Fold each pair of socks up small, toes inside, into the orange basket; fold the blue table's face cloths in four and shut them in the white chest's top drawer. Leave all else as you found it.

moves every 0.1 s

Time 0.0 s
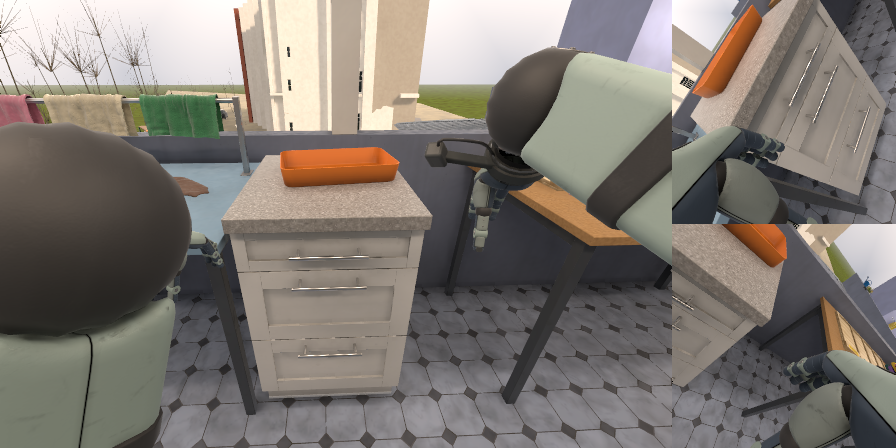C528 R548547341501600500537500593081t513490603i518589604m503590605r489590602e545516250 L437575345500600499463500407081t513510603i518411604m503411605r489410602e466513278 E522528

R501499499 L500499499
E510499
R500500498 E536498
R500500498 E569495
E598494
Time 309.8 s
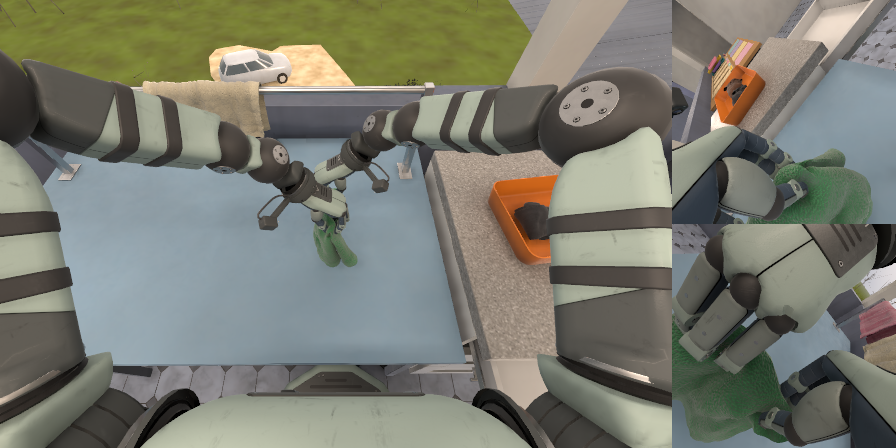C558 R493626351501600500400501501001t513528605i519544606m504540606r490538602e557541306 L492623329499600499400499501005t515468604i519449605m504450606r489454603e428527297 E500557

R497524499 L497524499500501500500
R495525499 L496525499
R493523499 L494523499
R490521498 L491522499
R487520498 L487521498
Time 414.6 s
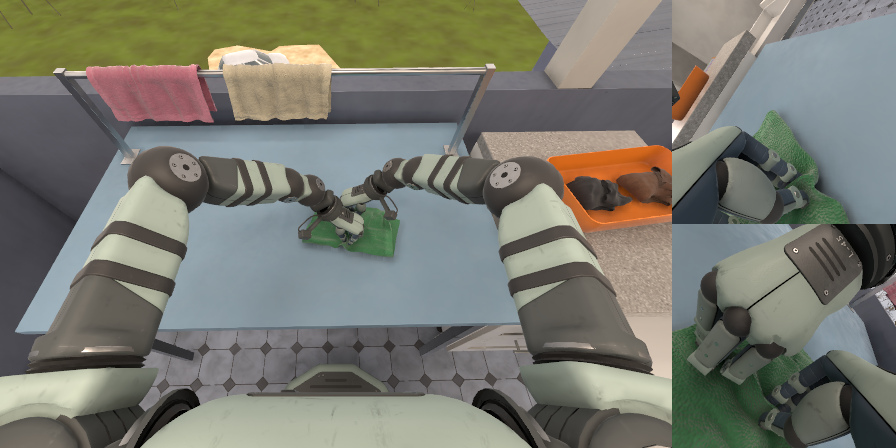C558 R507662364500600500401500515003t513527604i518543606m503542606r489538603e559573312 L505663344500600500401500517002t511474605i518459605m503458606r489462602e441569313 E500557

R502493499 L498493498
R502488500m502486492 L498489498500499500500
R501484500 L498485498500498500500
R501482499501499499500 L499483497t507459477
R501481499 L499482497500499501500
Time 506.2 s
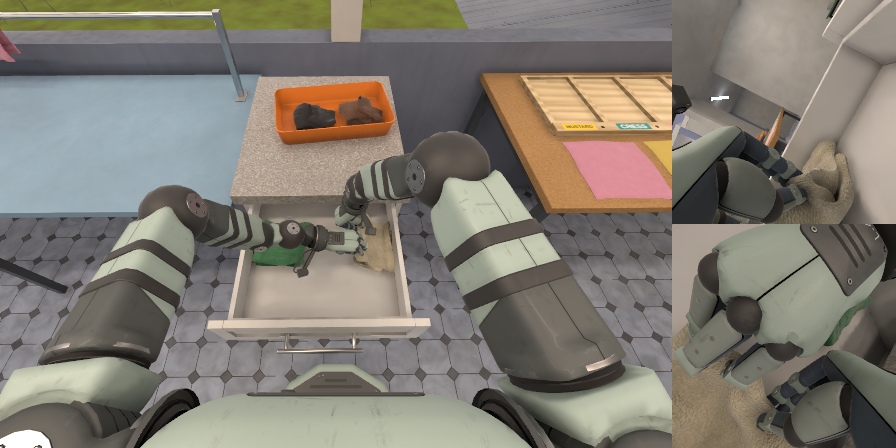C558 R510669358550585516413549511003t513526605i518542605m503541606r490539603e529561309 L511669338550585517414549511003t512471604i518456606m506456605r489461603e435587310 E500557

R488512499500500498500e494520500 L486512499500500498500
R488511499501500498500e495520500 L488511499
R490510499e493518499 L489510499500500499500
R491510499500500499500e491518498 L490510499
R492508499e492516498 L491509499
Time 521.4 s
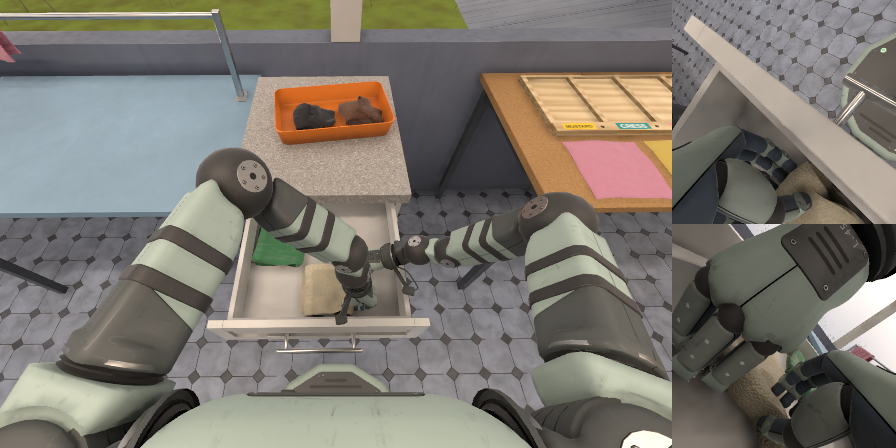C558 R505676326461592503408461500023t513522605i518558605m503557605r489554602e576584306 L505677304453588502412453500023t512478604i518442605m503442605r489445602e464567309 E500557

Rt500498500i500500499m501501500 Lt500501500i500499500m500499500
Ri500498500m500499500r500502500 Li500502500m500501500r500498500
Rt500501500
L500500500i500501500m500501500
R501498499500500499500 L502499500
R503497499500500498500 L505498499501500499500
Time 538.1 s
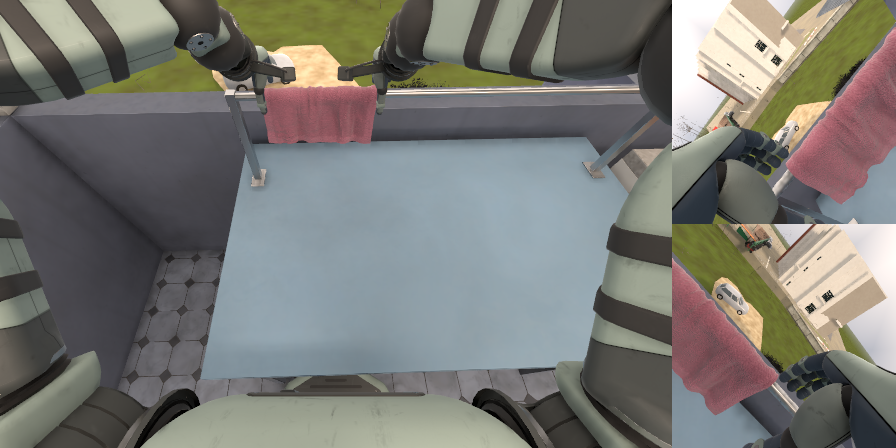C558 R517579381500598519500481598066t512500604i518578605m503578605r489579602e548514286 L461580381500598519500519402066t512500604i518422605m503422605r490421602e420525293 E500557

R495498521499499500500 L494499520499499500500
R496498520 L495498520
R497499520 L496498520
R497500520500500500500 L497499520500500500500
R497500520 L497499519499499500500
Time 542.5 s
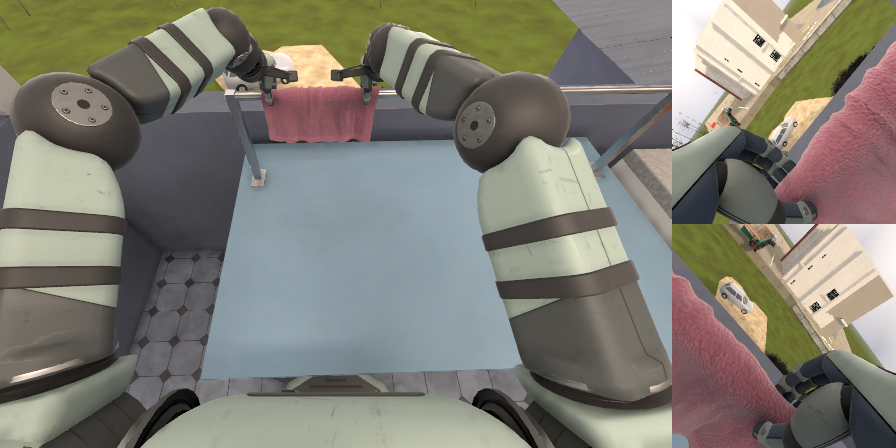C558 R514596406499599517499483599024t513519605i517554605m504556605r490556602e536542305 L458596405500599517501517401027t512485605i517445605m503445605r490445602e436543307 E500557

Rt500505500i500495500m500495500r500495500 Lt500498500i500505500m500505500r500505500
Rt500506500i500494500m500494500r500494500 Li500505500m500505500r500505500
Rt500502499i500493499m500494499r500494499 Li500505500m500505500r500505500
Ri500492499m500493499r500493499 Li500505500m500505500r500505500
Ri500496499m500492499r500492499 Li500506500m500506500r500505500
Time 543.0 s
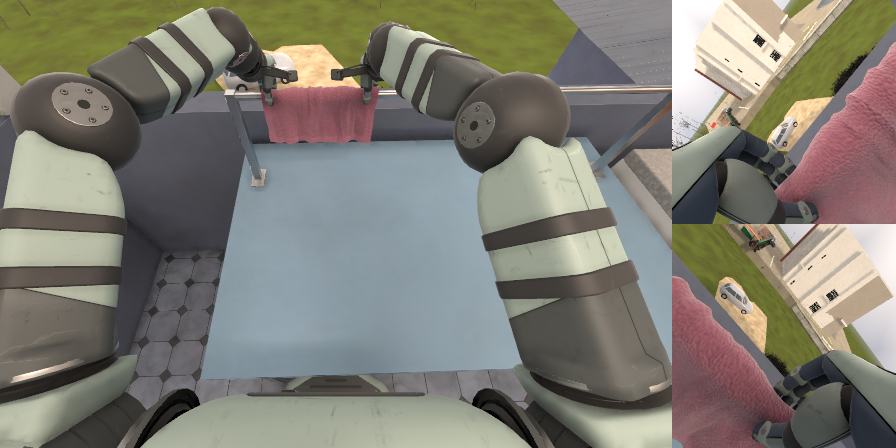C558 R514596406499599517499483599021t512517605i518551606m503551606r489552603e536542305 L458597405500599517501517401022t512486605i517452606m503452606r490452602e436543306 E500557

Rm500495499r501497499 Li500506500m500506500r500505500
Rt501509499i499494498m500497498r501496498 Li500507498m500507499r500505500
Rt501514498i499491497m500496497r501495498 Li500509498m500508499r500506500
Rt501518496i499489496m501494496r500495498 Lt501490499i500506498m501504498r500507499
Rm501494497 Lt501484498i499508498m501505497
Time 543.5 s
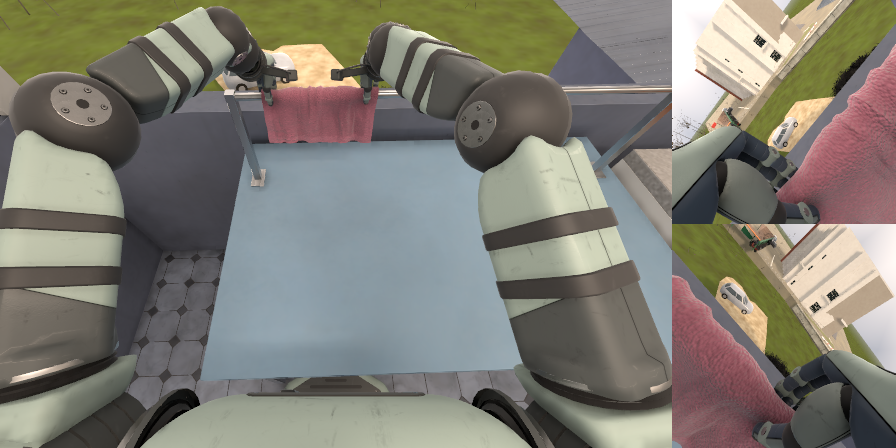C558 R514596406499599517499483599020t512518605i517550606m503551606r489551603e536541304 L458596405500598518501517402020t512488605i518455606m503456607r489458604e436542306 E500557

Lt501479496i498511496m501506496r501505498
Lt501478496r502505498
Li499512495m501508496
hold
Li499513495
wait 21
R501498496
L501498496
R501497496 L501497496
R501495496r501496498 L501496496
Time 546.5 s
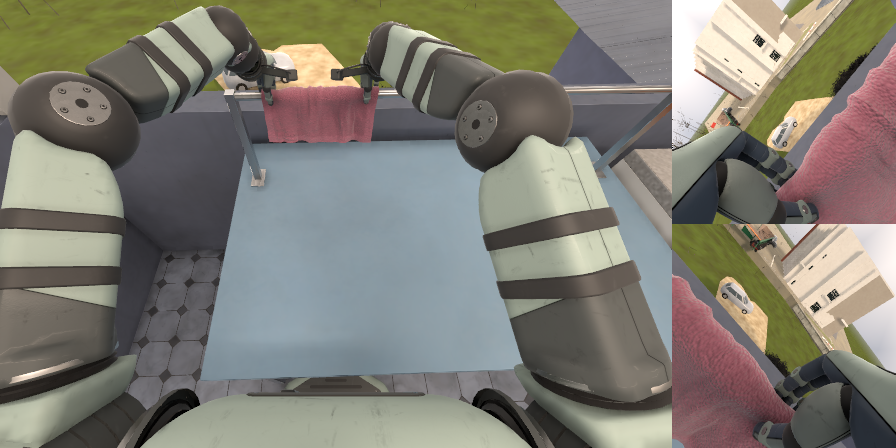C558 R514596405499599517499483599020t512518605i517550606m504551606r489551603e536541304 L458596405500599517501517401019t512487605i517455606m504455607r489458604e436542305 E500557

L501495495
R501494495 L501494495
R501493495
R501493495r501496499 L501493495t502478495
R501492495501500500500
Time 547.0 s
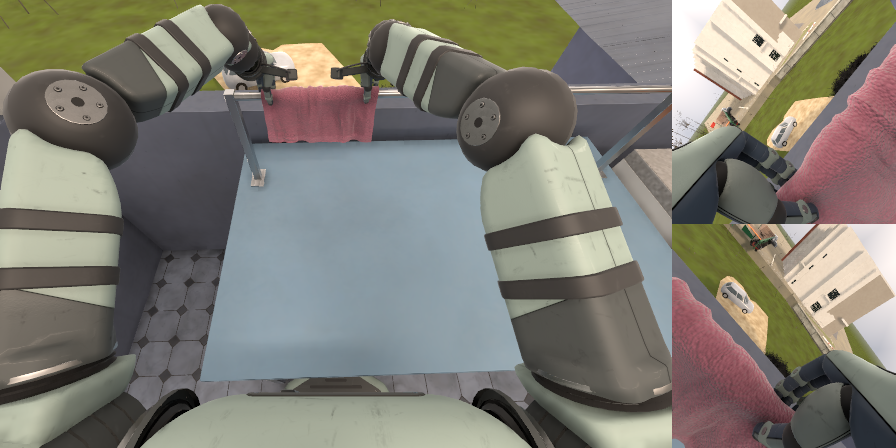C558 R514595405500599516499484599020t512518605i517550606m504551606r489552603e536540303 L458596404500599517501517401019t512486605i517455606m504455607r489458604e436542305 E500557

L501492495
R501493495
R502495495 L501492495
R502497495 L501492495
Rr500498499 L501492496t501479496
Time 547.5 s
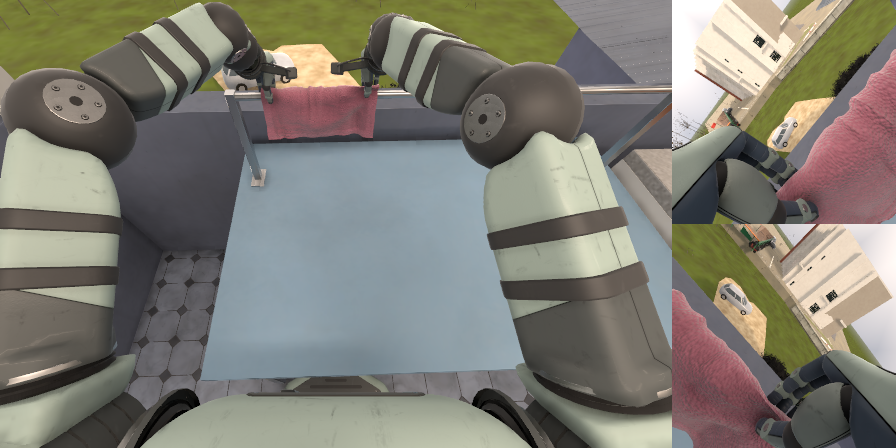C558 R514592405500598518499482598011t512523604i517545605m504547604r490548602e537539303 L458594405500598518501518402018t513485605i517454606m504454607r489459604e436541306 E500557

R501502497
R501504498m500498500 L501500498t501486497i500510497m500507497r500502499
R501504500 L500505499t501491498i500508497m500505498
Ri500495499m500498500 L500504499t501490497i500508497
R501503499t501508499i500494499 Lt501487497i499508497m500505498r500501500
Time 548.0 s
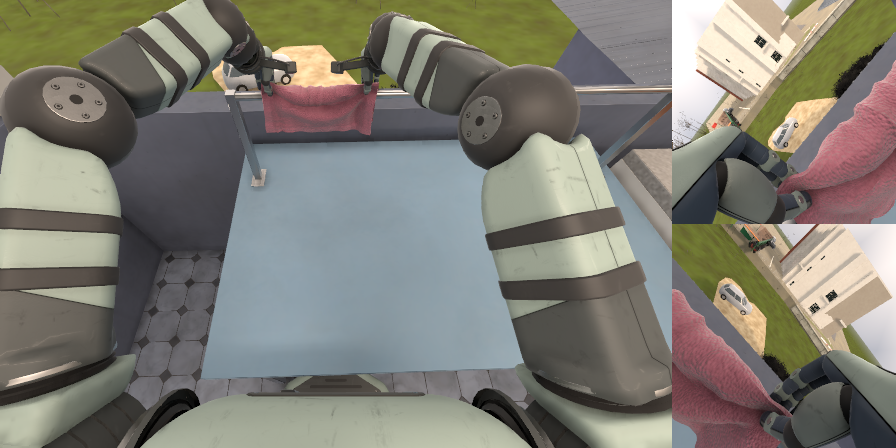C558 R514592406499598518499482598004t513528603i517543604m504545604r490547601e536540304 L458592405500598518501518402003t513476604i518461605m504460605r490463602e436541306 E500557

R501502498t501508498m500498499 L500503498m500505498
Rt501509498i500493498m500497500
R501502498t501510497m500496499 L500502498i500509496m500506497
Lt501487496
R500501498t501511497i499492497 L500501498
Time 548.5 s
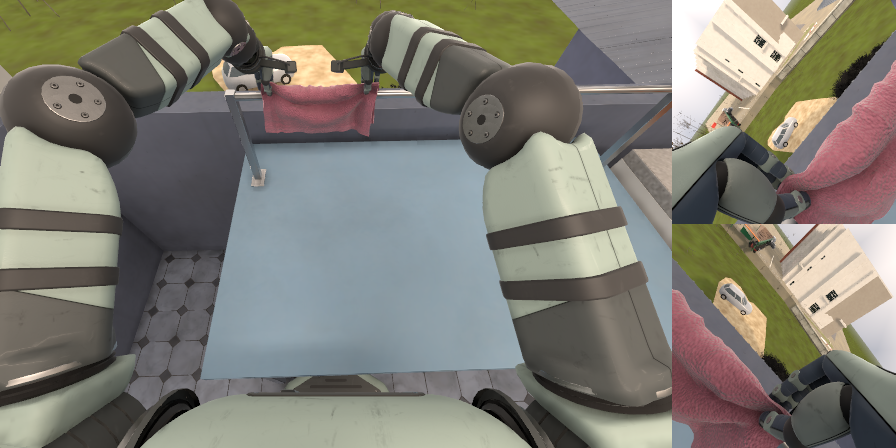C558 R514591405499598517499483598003t513528604i518542605m504544604r490547601e536539304 L458592405500598518501518402003t512476604i515461604m503460605r490464602e436540306 E500557

hold
R500500498m500497499 L500500498m501505498
hold
R501500498 L500499498
R501499498i499492497m500497499
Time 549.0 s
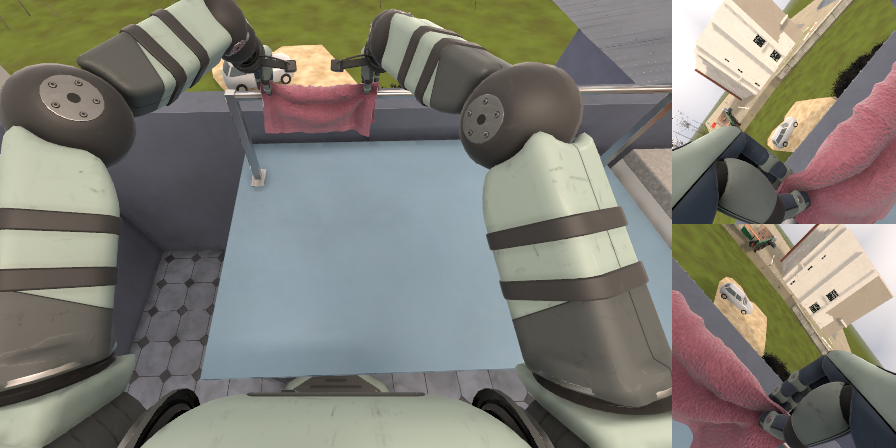C558 R514591405500599517499483599002t513528604i518542605m504543605r490547601e536539304 L458592405500599517501517402003t512476604i515461604m503460606r490464602e436540306 E500557

L500499498m501505497
R501498497t501512497 L500498498
Ri499492497m500497499
R501497498t501513496 L500497497
R501496498i499491497m500496499 L500496497
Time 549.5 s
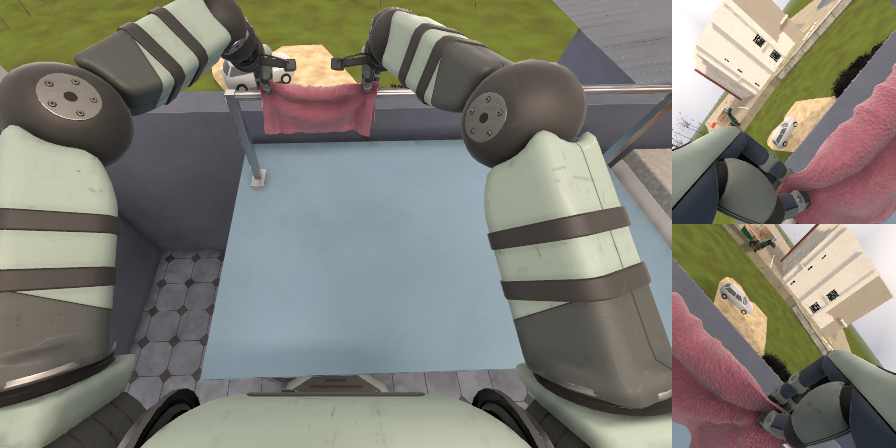C558 R514590405500599517499483599002t513528604i518542606m503542605r490547601e536538303 L458591404500599517501517401002t512476604i515461604m503461606r490464602e436540305 E500557

R500496497t501513496i499490496 L501496497
R501496497m500496498 L501496498
R501496497t501515495m500496498 L501496498
R501496497 L500496497
hold
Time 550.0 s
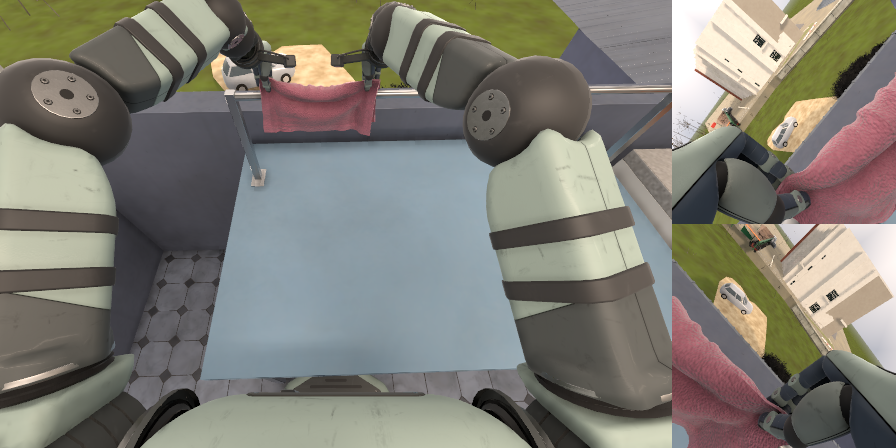C558 R514588404500599517499483599002t513527605i517541605m503541605r490547601e536538303 L458589404500599517501517401002t512476604i515461604m503461606r490464602e436539305 E500557

hold
hold
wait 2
R501493496t502519494i499489495m501495498 L500493496t502483495i502511495m501506497r500500499
R501486494t503529487i498482491m501492496r500498499 L500486493t504472488i500517491m502510494r501502499
R501482491t505538479i498477487m501489494r500497499 L500482491t505464482i500522487m502512493r501503498e499496498
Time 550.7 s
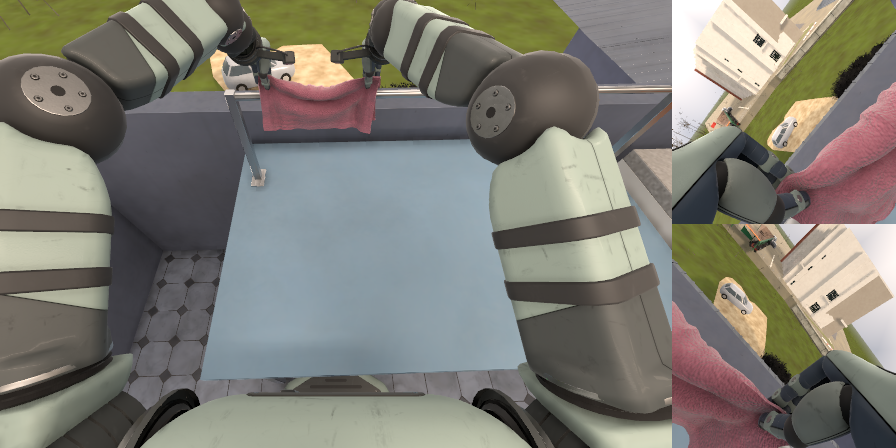C558 R514586403500599517499483599001t512527605i517541605m503540605r490547601e537536302 L458587403500599517501517401001t512475604i516461604m503461606r490464601e436537303 E500557

R501481489501500500500 L500481489t505464481m502512493
R502482488i497476486m502490494 L499482488501500501500t505464481
R502482486501500500500t505537479r500499500 L500482486t505464481i497522487m502513492
R502481483502500500500m500489494r500499500 L501482483501500500500
R503480480502500500500 L501481480502500500500t505463481
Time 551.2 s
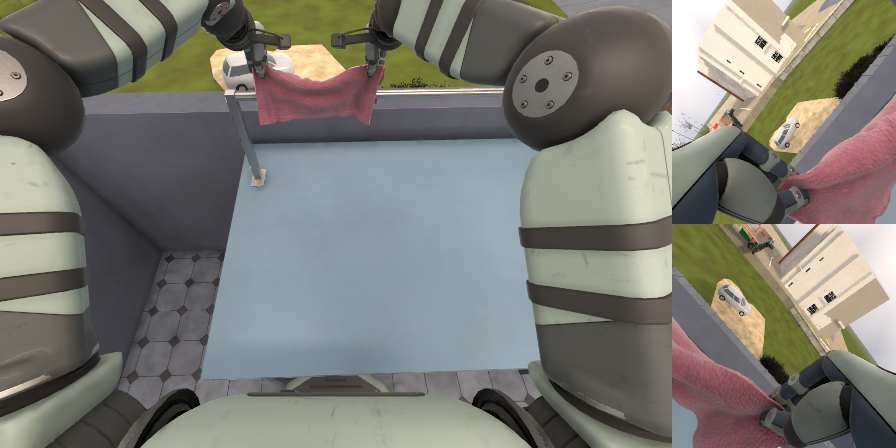C558 R515577398500598519499481598000t513529604i518541605m503540605r490544600e539526296 L458577397499598519501519402000t513474604i518461604m503461606r491465600e431531299 E500557

R503482477502500500500t505537479r500499500 L502481477503500500500t505463480
R504484475502500500500r500499500 L502484475503500500500
R504491474502500500500 L503491473502500500500
R505497472502500500500r500499500 L503497472502500500500
R505504469502500500500r500499500e517485484 L504504469502500500500
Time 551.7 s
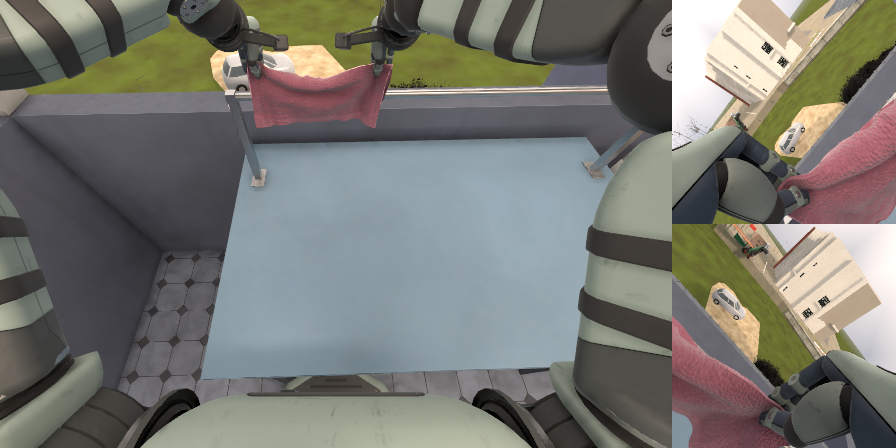C558 R516571385500597523499477597000t513529604i518542605m504540605r490542600e545514286 L459571385499597523501523403000t513474604i518461604m503461606r491465600e422523292 E500557

R506508467503500500500e518487484 L504508467502500500500
R506512470503500500500r500499500 L505512470503500500500
R506514476502500500500r500499500 L506514476
R506518486501500500500 L505518486501500500500
R506522495501500500500r500498500 L504521496501500500500
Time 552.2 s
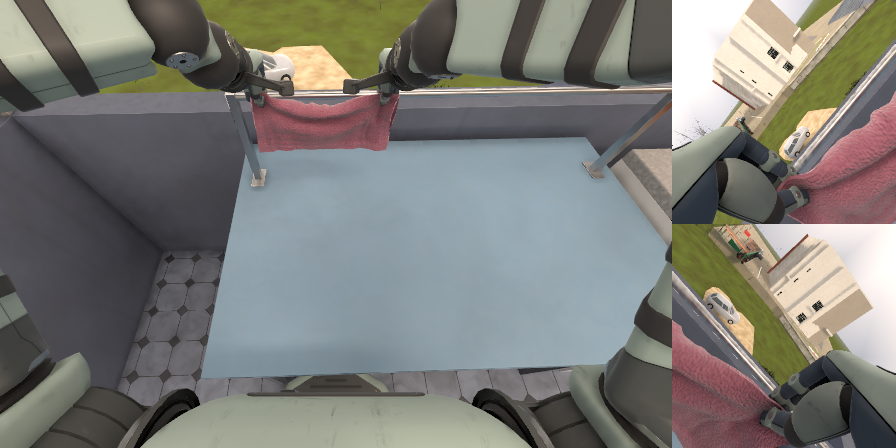C558 R519577373500596528499472596000t513529604i518542605m504540605r490541600e552509280 L461578372499596527501527404000t513474604i518461604m503461606r491465600e416522288 E500557

R505527500 L504527500e499513512
R505530501 L505530501501500500500
R505531501501500500500r500498499 L504532501
R504532500 L504532501
R504531501m500488493 L503530501501500500500
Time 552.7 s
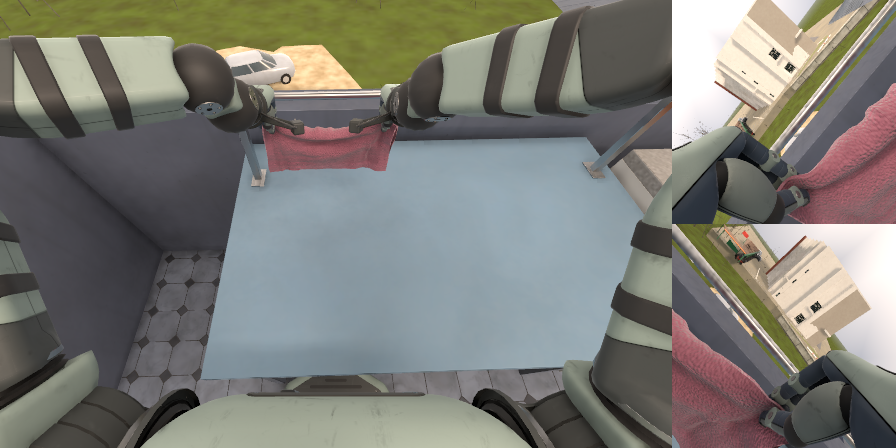C558 R522593373500596529499471596000t513529604i518542605m504540605r490538600e553515286 L463594373499596529501529404000t513474604i518461604m503461606r491465600e416529294 E500557

R503529502501500500500 L503529502
R502527504 L502527504
R502525505 L502525505
R502524506 L502524506
R501522506 L501522506
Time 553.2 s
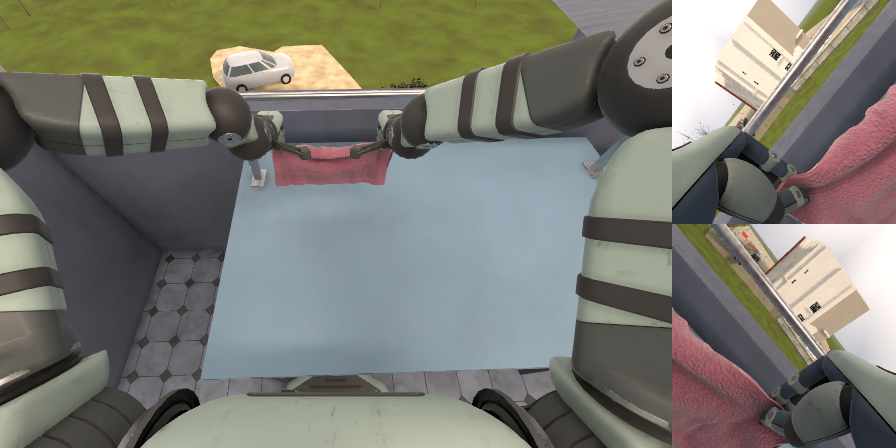C558 R523608376500596529499471596000t513529604i518542605m504540605r490538600e551523294 L464609375499596529501529404000t513473604i518461604m503461606r491465600e419536299 E500557

R502521507 L501521507e503518510
R501519508 L501519508
R500518508 L501518508
R501516507 L501516508
R501515507 L501515507
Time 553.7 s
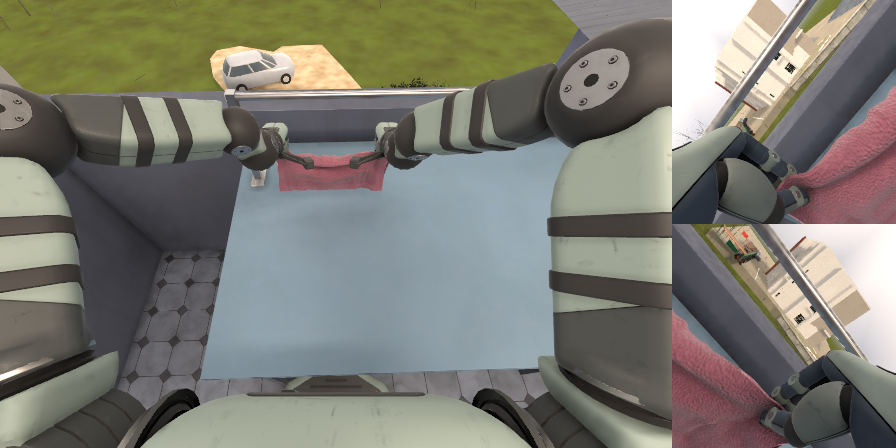C558 R523619381500596529499471596000t513529604i518542605m504540605r490538600e550530300 L465619380499596529501529404000t513473604i518461604m503461606r491465600e421543304 E500557

R501513506 L501513506
R500507503 L500507503
R500502500 L499501500501500500500
hold
hold
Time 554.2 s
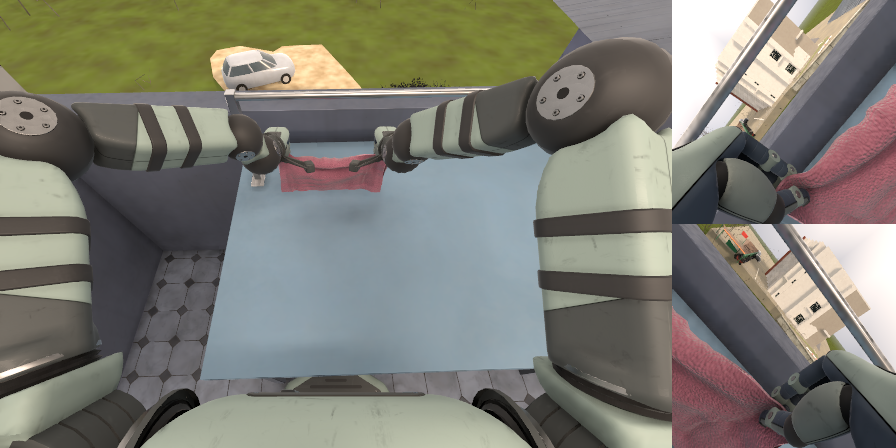C558 R523623383500596529499471596000t513529604i518542605m504540605r490538600e549534302 L465623382499595530501530405000t513473604i518461604m503461606r491465600e422546305 E500557

hold
hold
R500499500
hold
hold
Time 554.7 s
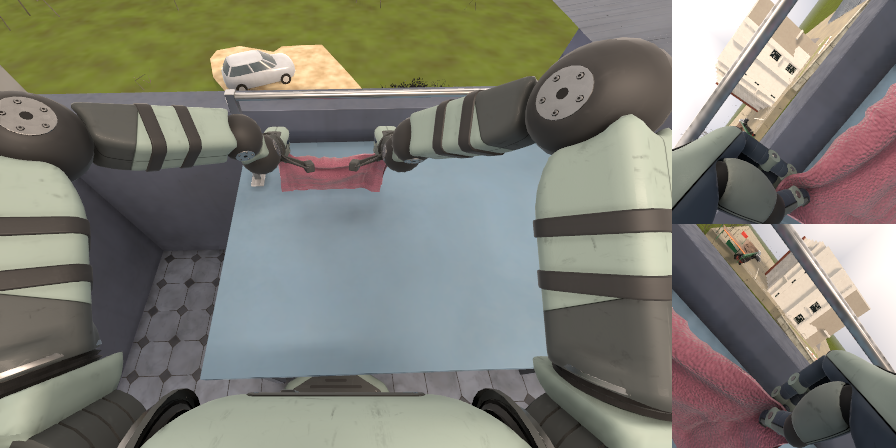C558 R523623383500596529499471596000t513529604i518542605m504540605r490538600e549534302 L465623382499595530501530405000t513473604i518461604m503461606r491465600e422546305 E500557

hold
hold
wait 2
R501504498 L501504498
R501510498501499500500 L500510498
R501513497 L500513497501500500500
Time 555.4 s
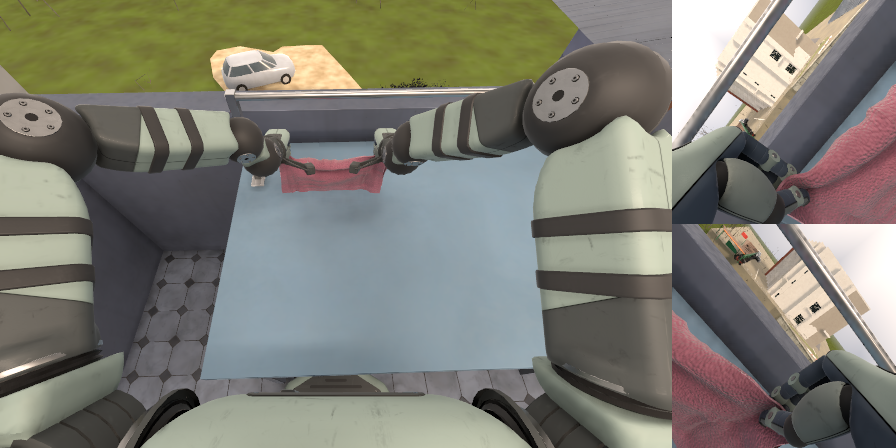C558 R523625383500595530499470595000t513529604i518542605m504540605r490538600e549535303 L465625382499595530501530405000t513473604i518461605m503461606r491465600e422547306 E500557

R501513496502500500500 L500513496
R501514495 L500513495502500500500
R501515494502500501500 L499515494502500500500
R501515493502500501500 L499515493502500500500
R502516491502500500500 L499515492502500500500
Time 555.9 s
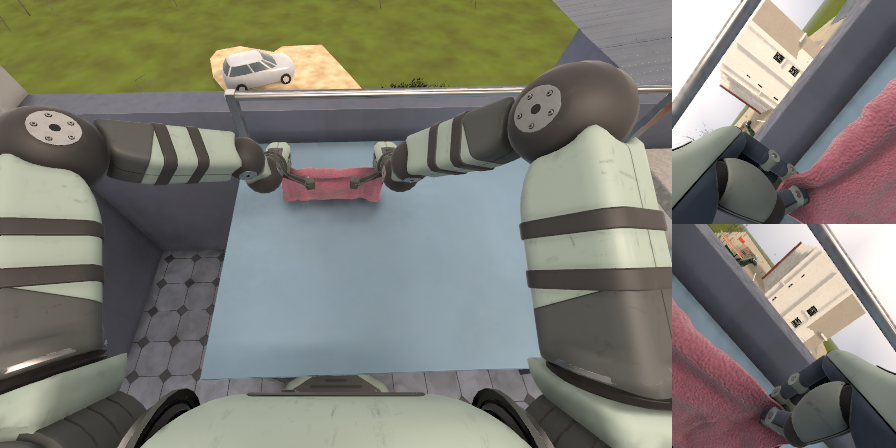C558 R523633381499595533499467595000t513529604i518542605m504540605r490538600e549540305 L464633380499595532501532405000t513473604i518461605m503461606r491465600e422551307 E500557

R501515489503500500500 L500515489503500500500
R500515487503500500500 L500515487503500500500
R500515485504500500500 L501515484504500500500e497513502
R501515483504500500500 L500515483504500500500
R500514483503500500500 L501515483503500500500
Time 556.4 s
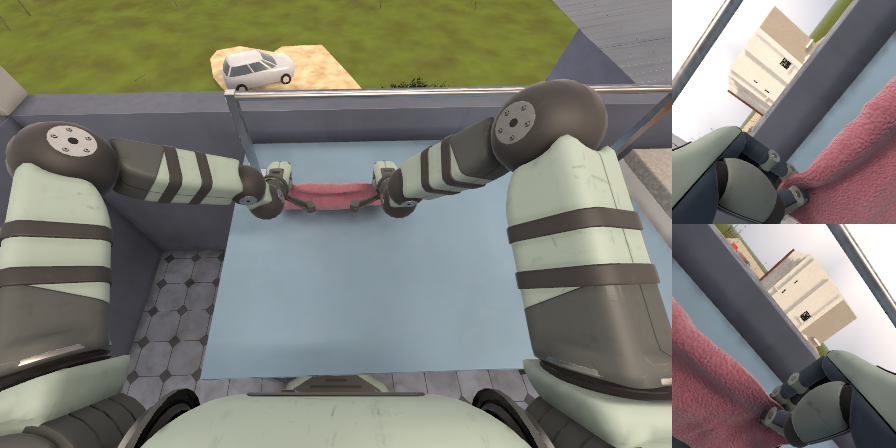C558 R524641374500592538499462592000t513529604i518542605m504540605r490538600e548545308 L464642374499592538501538408000t513473604i518461605m503461606r491465600e421557308 E500557

R500514482503500500500 L501514483503500500500
R501514482503500500500 L501514482503500500500
R501514481503500500500 L500514481503500500500
R500513480504500500500e503517505 L501513480504500500500
R500513479504500500500 L501512480504500500500
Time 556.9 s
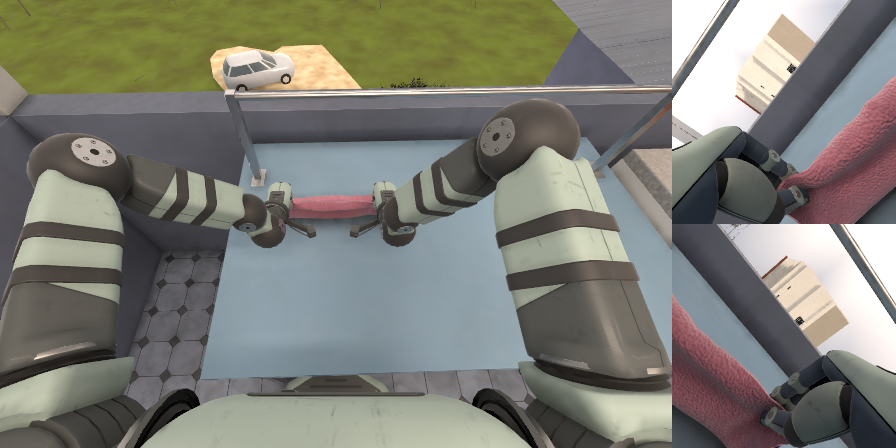C558 R524649365500590543499457590000t513529604i518542606m504540605r490538600e548552310 L464650364499590543501543410000t513473604i518461605m503460606r491465600e422561309 E500557

R501512480503500500500 L501511480503500500500
R501511480503500500500 L501512480503500500500
R500510480503500500500 L500511481503500500500
R500510480503500500500 L500510481503500500500
R501510481503500500500 L501509480503500500500
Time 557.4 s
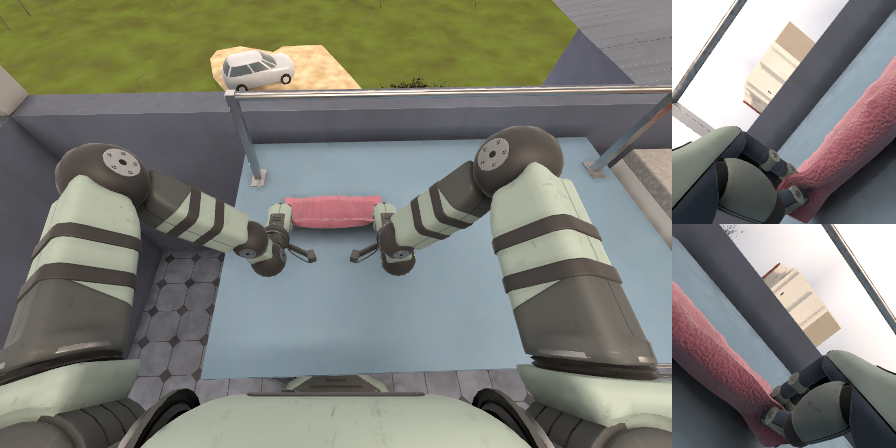C558 R524655355500588548499452588000t513530604i518542606m504540605r490538600e551562312 L464656355499588548501548412000t513473604i518461605m503460606r491465600e425566310 E500557

R501509481503500500500 L501508481503500500500
R501508481504500500500 L500508481503500500500
R500507481504500500500 L501507481503500500500
R500506481503500500500 L501506482503500500500
R500506482502500500500 L501506483503500500500
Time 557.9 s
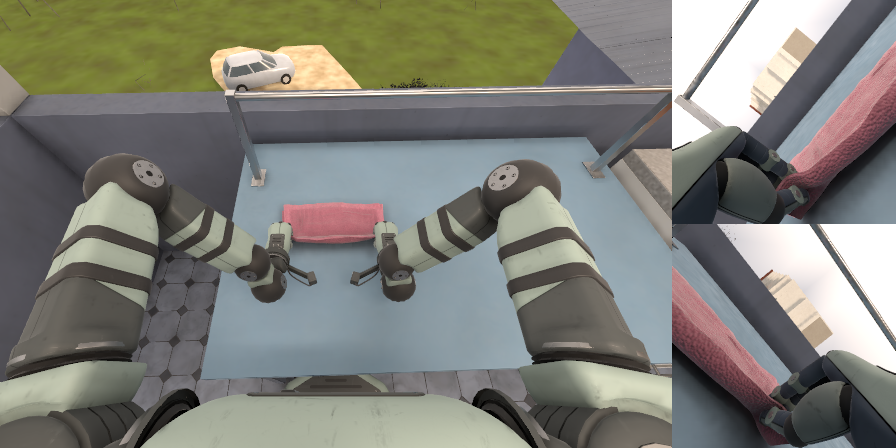C558 R524660346500585553499447585000t513530604i518542606m504540605r490538600e560575311 L465660345500585553501553415000t513473604i518461605m503460606r491465600e428571311 E500557

R500505484502500500500 L500505485503500500500
R500504485502500501500 L500504485
R500503486502500501500 L500503487502500500500
R499502488502500500500 L500503488
R500501492 L500502492
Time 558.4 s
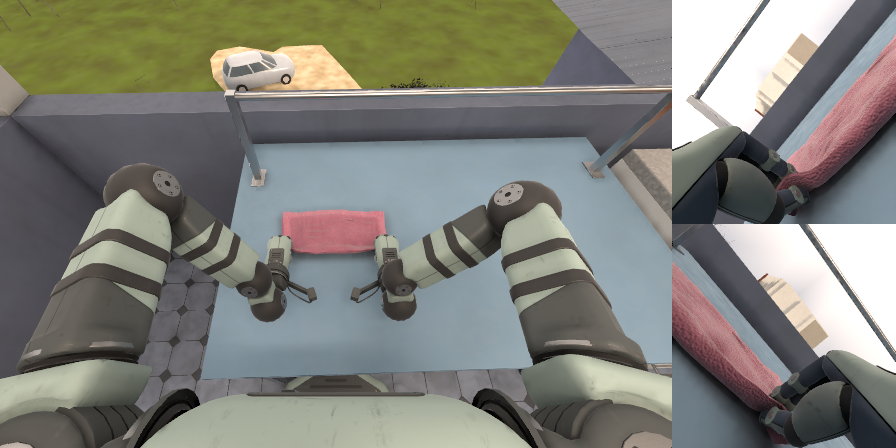C558 R524662339499583556499444583000t513530604i518542606m504540606r490538600e565583310 L465662338500583556501556417000t513473604i518460605m503460606r491465600e430576312 E500557

hold
L500500499
hold
Rt504536480m500488493 Lt505464482m502513492r500501499
Rt503527487i497483491m500495495r500504501 Lt503472488i498514493m501506495r499496501
Rt500508496i499500498m499507499r500509502 Lt501490497i500495500m500493498r499488502
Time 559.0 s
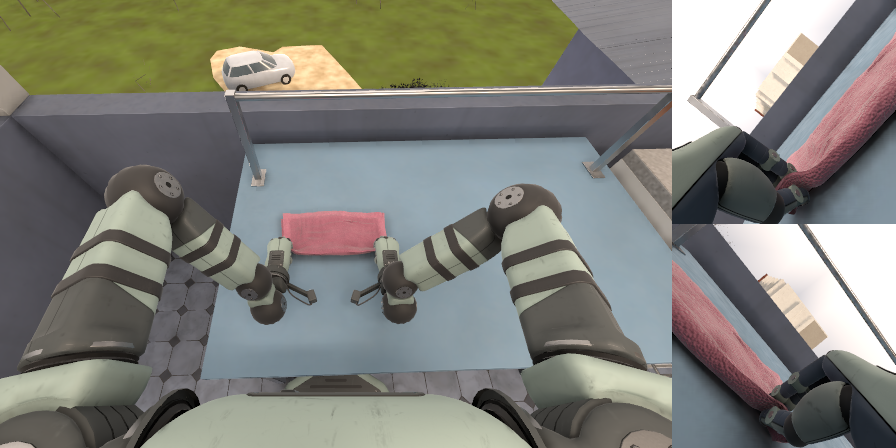C558 R524662338499583556499444583000t514530604i519543606m504542605r490540600e565584309 L465662338500583556501556417001t513472604i518459605m503459606r490463601e430576312 E500557

Rt499494500i499513500m499514500r499517502 Lt500504500i500485500m501485499r499481502
Rt499491501i499514499m500513500r500514501 Lt499507501i500484500m501485500r500486501
Rt499489502i499513499m500511500r500509501 Lt499509501i499486499m501488499
Rt500494501i500505500m500505500r500504500 Lt500505501i500494500m500496500r500494500
Rm500501500 Lt500502500i500499500
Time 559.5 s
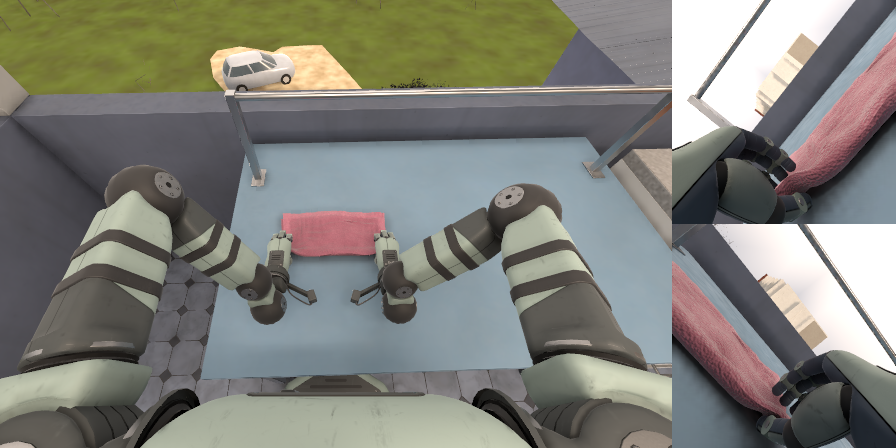C558 R524662339499582557499443582022t513524604i517558605m503558605r489556602e565584309 L465663338499583556501556417023t512477604i518442605m504442605r489445602e430576312 E500557

Ri500498500r500501500
Li500502500m500501500
Ri500499500
R500498496t500496500 L500498496501500500500t500501501
R500496493 L500497493
R500496491 L500496490
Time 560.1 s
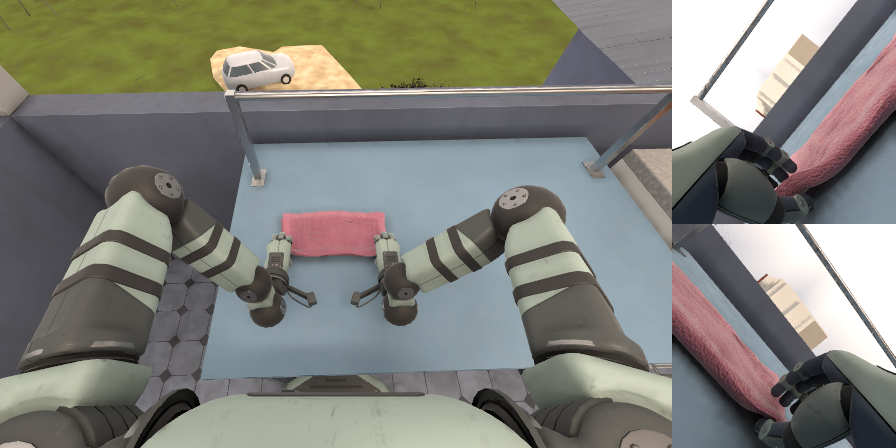C558 R524661337499583556499444583024t513520604i518557605m504557605r489557602e566584309 L465662336499582557501557418023t512479605i518444605m503443605r489443602e430576311 E500557

R500496489t500501500 L500495489t500499500
R500494488 L500494488
R500493488499500500500 L501493488499500500500
R500492488 L501492489
R500490489498500500500 L500491490499500500500
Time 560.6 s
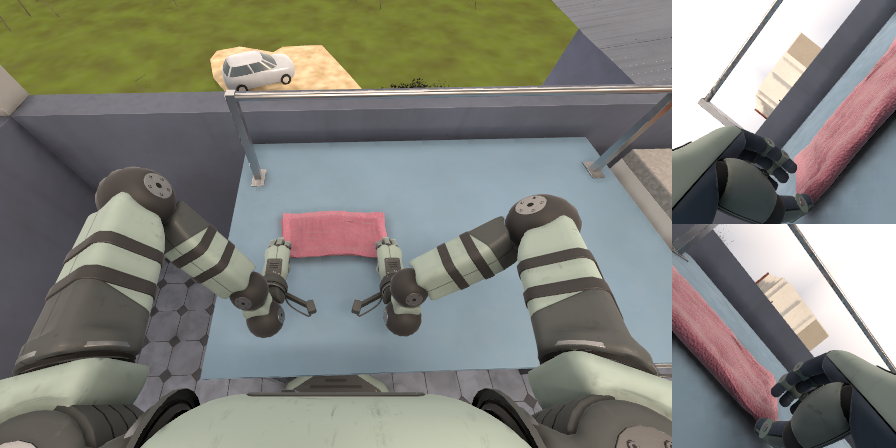C558 R524658331499583555499445583023t513521604i518557605m504557605r489557602e572587307 L465659330499583556501556417022t512478605i518444605m503443605r489443602e427577311 E500557

R500489493497500500500 L500490493498500500500
R500489496497500500500 L499489496496500500500
R500489499497500500500 L499489498496500500500
R500490499496500500500 L500490499496500500500
R500490499496500500500e515499493 L500491499497500500500
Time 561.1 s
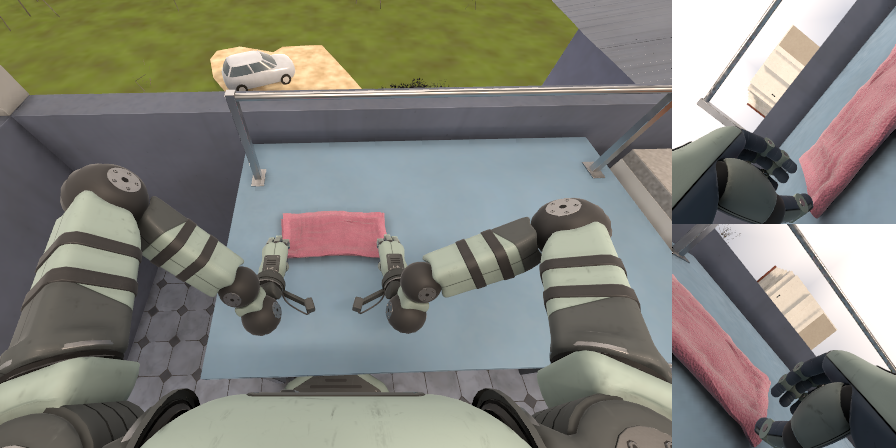C558 R524653330500587549499451587023t513522604i518557605m504557605r489557602e580585304 L465653329499587550501550413022t512478605i518444605m503443605r489443602e420573309 E500557

R500492499497500500500e512501494 L500491499497500500500
R500495499e506500497
Re501499500
hold
L500499500
hold
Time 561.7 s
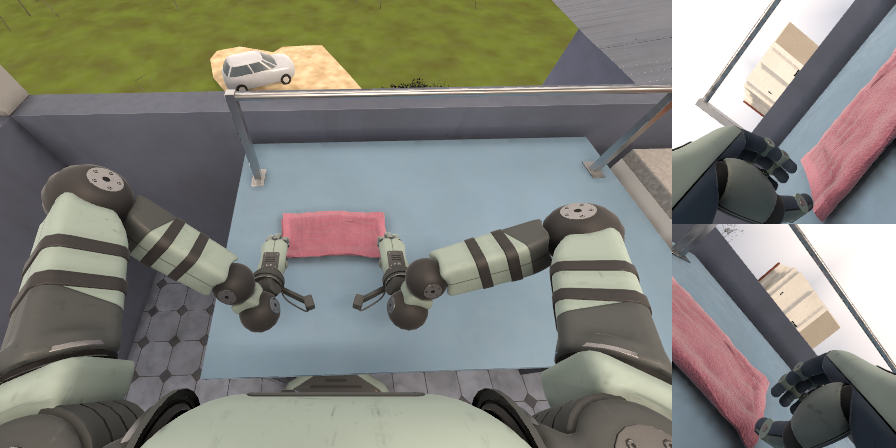C558 R524651330500588548499452588023t513522604i518557605m504557605r489557602e584586302 L465652329499588548501548412022t512478605i518444605m503443605r489443602e416572308 E500557

Le504496502
Le511491503
L500500499e516487506
Le521488506
Le523488506
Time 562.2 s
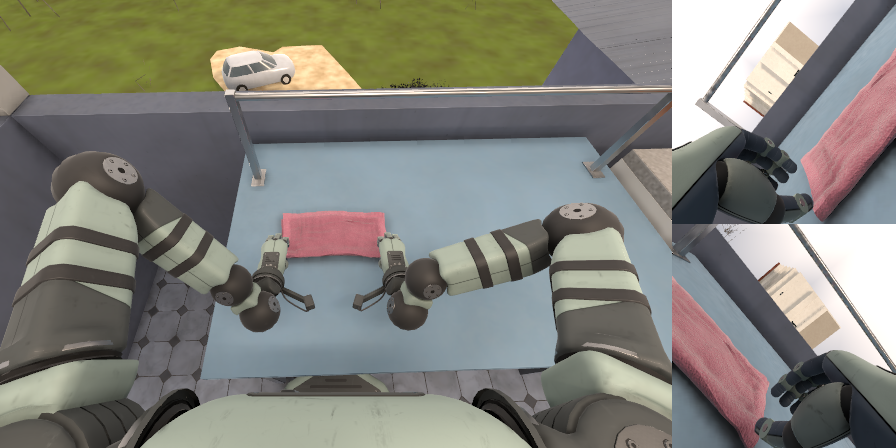C558 R524651330500588548499452588023t513522604i518557605m504557605r489557602e584586302 L465652329499588548501548412022t512478605i518444605m503443605r489443602e422568310 E500557

Le522490505
Le524491504
Le524494504
Le523496503
Le525496501
